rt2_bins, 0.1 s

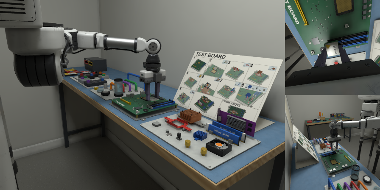R 699 109 72, 0 0 -100, 100 -1 0, 39. Base. Camera 147 -606 353, 55 79 -29, 82 -57 1

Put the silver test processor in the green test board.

0 137 144 128 128 128 129 255 128 128 128
